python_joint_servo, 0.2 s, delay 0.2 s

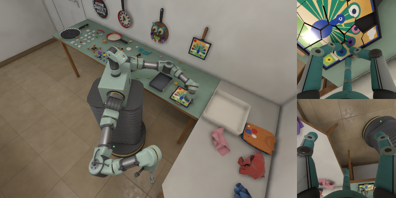R joints 159 93 -133 108 -151 155 23, 312 -539 204, 0 0 -100, -31 95 0, 142, tips 0 -82 147, 71 41 147, -71 41 147. L joints 84 11 -91 56 -140 106 74, 655 127 32, 13 19 -97, 46 86 23, 28, tips 0 17 143, 24 -8 146, -23 -8 146. Torso joints 320. Base. Camera 281 -734 1128, -1 60 -80, 100 9 5
right.servo_j([2.780, 1.623, -2.323, 1.879, -2.628, 2.707, 0.400])
right.gripper.move(0.142)
right.move_thumb(0.000, -0.082, 0.147)
right.move_index(0.071, 0.041, 0.147)
right.move_middle(-0.071, 0.041, 0.147)
left.servo_j([1.474, 0.199, -1.584, 0.981, -2.451, 1.853, 1.292])
left.gripper.move(0.028)
left.move_thumb(0.000, 0.017, 0.143)
left.move_index(0.024, -0.008, 0.146)
left.move_middle(-0.023, -0.008, 0.146)
torso.move(0.320)
base.move(0.000, 0.000, 0.000)

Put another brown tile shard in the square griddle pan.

left.servo_j([1.476, 0.202, -1.602, 1.023, -2.480, 1.858, 1.333])
left.gripper.move(0.014)
left.move_index(0.010, -0.005, 0.141)
left.move_middle(-0.009, -0.005, 0.141)
